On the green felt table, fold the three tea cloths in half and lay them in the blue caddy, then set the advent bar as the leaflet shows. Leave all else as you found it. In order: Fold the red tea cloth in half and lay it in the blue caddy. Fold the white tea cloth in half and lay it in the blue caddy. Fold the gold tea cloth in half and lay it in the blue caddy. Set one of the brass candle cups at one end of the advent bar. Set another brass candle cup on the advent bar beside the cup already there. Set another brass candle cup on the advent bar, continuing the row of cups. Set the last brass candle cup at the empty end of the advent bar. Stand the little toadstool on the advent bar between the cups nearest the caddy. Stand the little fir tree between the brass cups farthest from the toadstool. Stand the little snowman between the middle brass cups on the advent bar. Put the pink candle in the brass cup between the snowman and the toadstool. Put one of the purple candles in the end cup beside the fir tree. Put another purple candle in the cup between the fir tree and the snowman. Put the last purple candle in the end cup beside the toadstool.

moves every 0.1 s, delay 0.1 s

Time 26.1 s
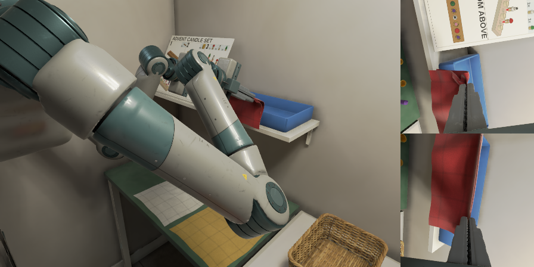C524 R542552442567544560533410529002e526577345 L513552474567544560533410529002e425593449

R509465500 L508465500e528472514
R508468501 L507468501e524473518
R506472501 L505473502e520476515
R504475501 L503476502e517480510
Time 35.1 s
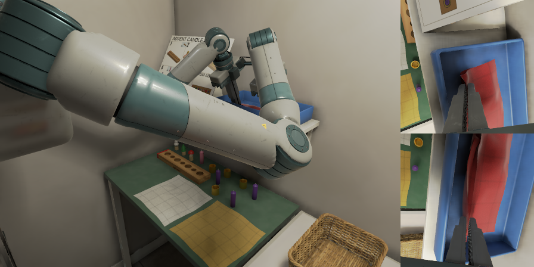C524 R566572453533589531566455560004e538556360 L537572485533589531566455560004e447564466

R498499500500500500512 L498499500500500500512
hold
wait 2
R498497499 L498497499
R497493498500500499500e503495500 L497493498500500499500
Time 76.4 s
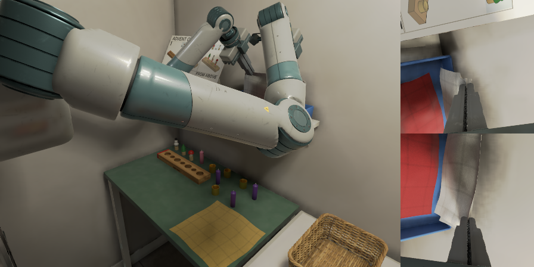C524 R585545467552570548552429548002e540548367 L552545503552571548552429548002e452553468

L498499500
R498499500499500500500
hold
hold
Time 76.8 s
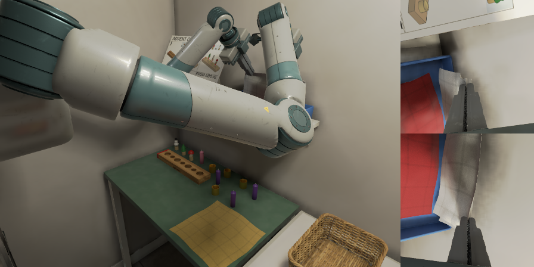C524 R585545467552571548552429548002e540548367 L552545503552570548552429547002e452553468

hold
hold
hold
hold
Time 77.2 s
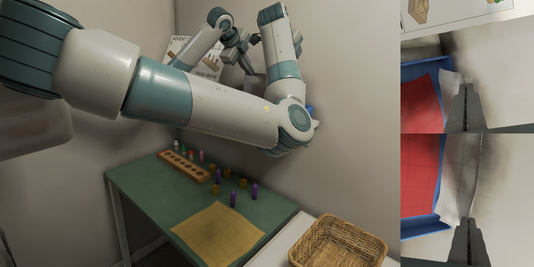C524 R585545467552571548552429548002e540547367 L552545503552570548552429547002e452553468

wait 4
R498500500 L498500500499500500500
R498501500 L498501500
R497503500500501501500 L498503500499500501500
R497506499499501501500 L497505499499501501500
R497509499499501502500 L497508499498501501500
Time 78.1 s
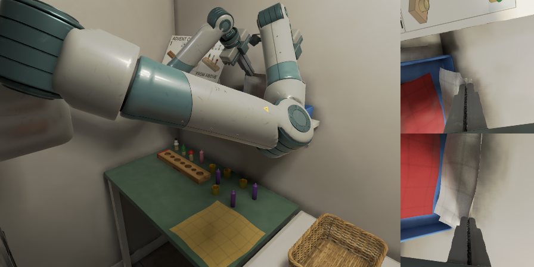C524 R585546467552571548552430548002e540548367 L552546503552571548553430548002e452553468

R496511498498500502500 L496511498498500502500
R495512497498500503500 L495513497497500502500
R493513496497500503500 L494513495497500503500
R492513493497500503500 L491513493497500503500
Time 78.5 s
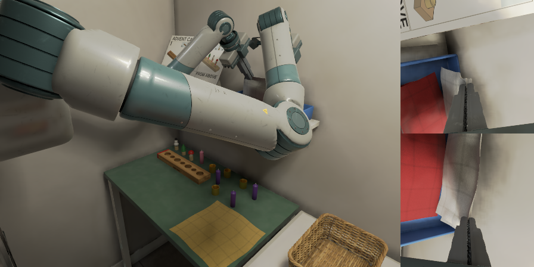C524 R584550467550573546554432549002e539549367 L551550503550574546554432550002e452554467

R489513492497500503500 L489513492497500504500
R488512490497500503500 L487513490496500504500
R486512489496500504500 L486512488496500504500e497506499
R485512487496500504500 L485512487496500503500
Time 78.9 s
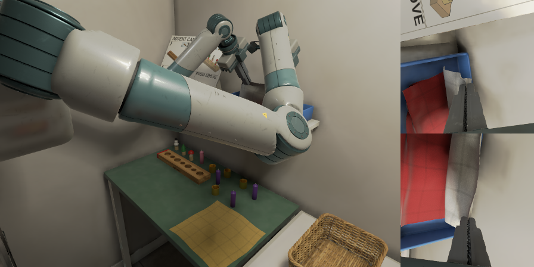C524 R581554464547577543557436551002e539551366 L548554500547577543557437552002e451556466

R485512488496500504500 L485512488497500503500
R485512488496500504500 L485512489497500504500
R486512489496500504500 L486512489497500504500
R487512489496500503500 L487511489496500504500e496504503
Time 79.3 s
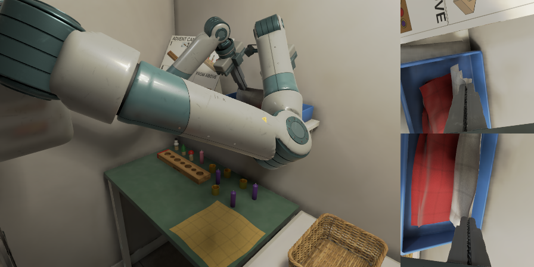C524 R577559460544581540560441554002e539553364 L544559496544581540560441554002e450560465

R487512489497500503500 L487512489496500503500e494503509
R487512489497500503500 L487513489496500503500e493504509
R487512489497500504500 L486513489497500503500
R487511489497500503500 L486512489497500504500
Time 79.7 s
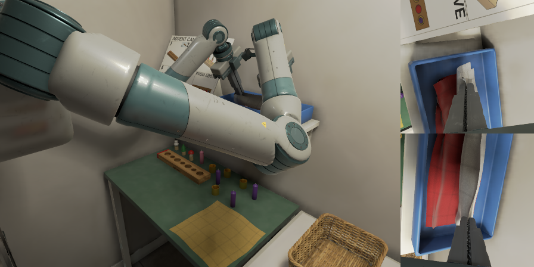C524 R573563456541584537562445556002e538555363 L540563492541584536562445557002e448562466

R487511489497500503500 L487511489497500503500
R488510490497500503500 L489510490497500503500
R489509491497500503500e501501494 L490509491497500502500
R491507493e503498493 L491507493498500502500
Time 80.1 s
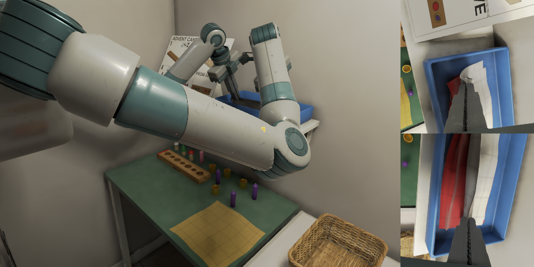C524 R570567453537586534564449558002e537557361 L537567489538586534564449558002e447564466

R492506494498500501500e504496493 L492506495498500502500
R494503496499500501500e503497495 L494504496
R495502497
L496500499
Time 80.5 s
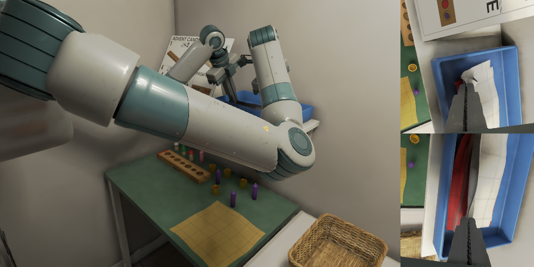C524 R568569451536587533565451559002e538556358 L535569487536588532565452559002e446566465

hold
L497499500
L498499500
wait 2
R498498499 L498499499
R497498498 L497498498501500500500
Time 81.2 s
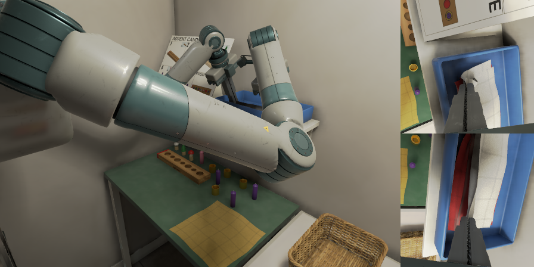C524 R567570451536587533565452559002e538556358 L534570487536588532565452559002e446566464

R496497497500500499500 L495498497501500499500
R494497496 L494497496
R494496496501499499500e502498495 L494497496501499499500
R495497497501499499514e503496494 L495497497501499499514
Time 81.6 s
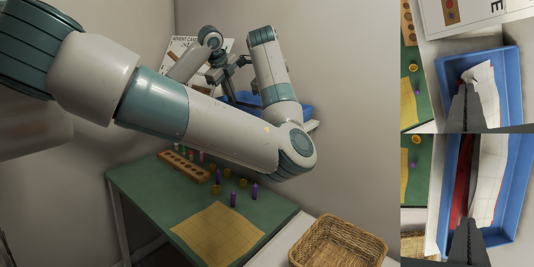C524 R566569450536587533565451559002e538556357 L533569486537587533564451559002e445567464

R497497498e503495495 L496498497
Re502496498
hold
hold
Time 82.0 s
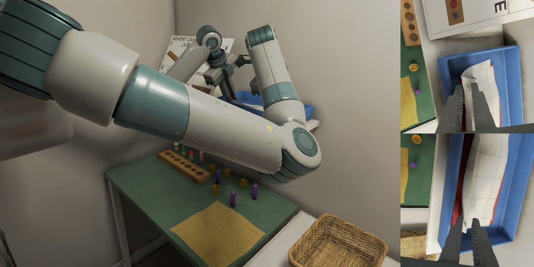C524 R566569449537587534564450559016e539555355 L533569485537587534564450559016e445568463

L498498501
hold
R498498499
L498498500
R497496499501500499500 L498496499501500499500
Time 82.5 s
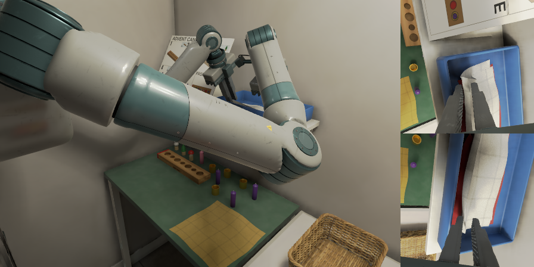C524 R566569449537587534564450559016e539555355 L533569485537587534564450559016e445568464

R497493499502500498500 L497493499502500498500
R496489498503500496500 L496490498504500496500
R495487497504500495500 L495487497505500495500
R494485497505500494500 L495485496505500495500
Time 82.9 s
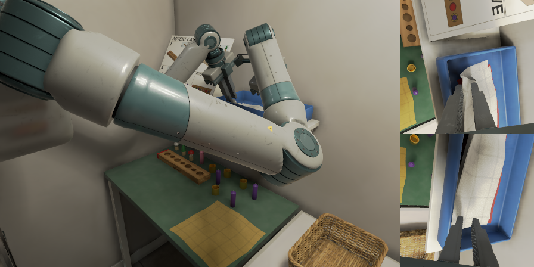C524 R565567449539585536562447558016e540555354 L532567485539585536562447557016e445568464

R495485497506500494500 L495485496505500494500
R495484497506500494500 L495485496506500494500
R495484496506500494500 L495484496506500494500
R495483497506500494500 L495483496506500494500
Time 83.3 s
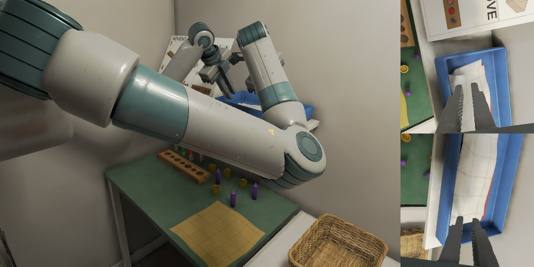C524 R564562448545580541558439554016e540556351 L531562484545579541558439554016e443570463

R494483497506500494500 L495483497506500494500e496502505
R495485497505500494500 L495485498505500494500
R496488498504500495500 L496488499504500496500
R497492499 L497492499503500497500
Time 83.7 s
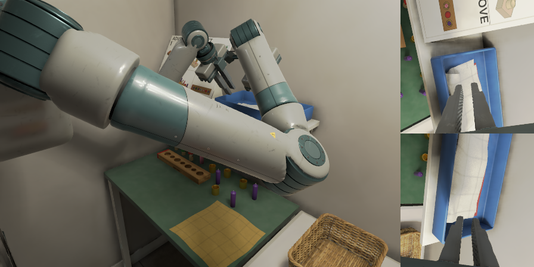C524 R563557447550573546554432550016e540556348 L530557483550573546554432550016e442571464

L498496499
hold
L498499500500500500500
hold
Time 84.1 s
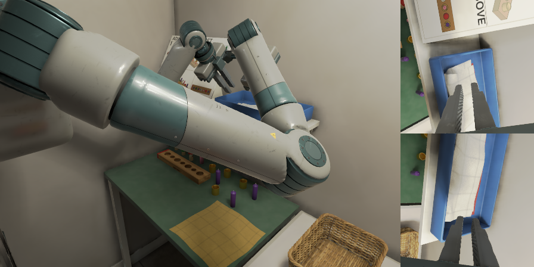C524 R563556447551572547553431549016e540556347 L530556483551572548553430548016e441572465

hold
Re496507505
Re488519513
Re481529521
Re475534526
